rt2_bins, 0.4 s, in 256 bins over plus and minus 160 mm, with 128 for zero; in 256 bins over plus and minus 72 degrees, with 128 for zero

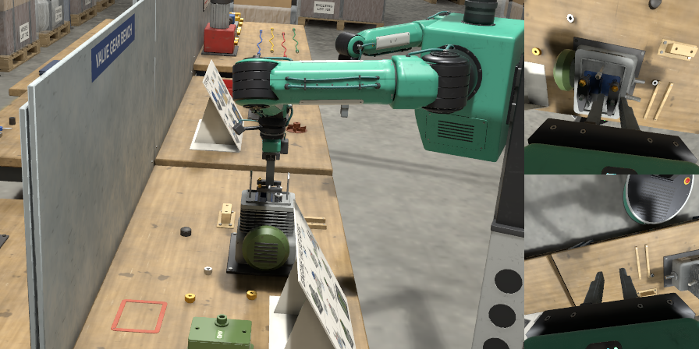R 464 -333 324, -1 0 -100, -36 93 1, 28. L 529 80 217, -2 0 -100, 39 -92 -1, 27. Base. Camera -214 1908 933, 36 -87 -34, -91 -40 6

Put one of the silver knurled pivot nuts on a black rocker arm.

0 128 128 128 128 128 128 189 130 136 172 128 128 132 184 128 128 128
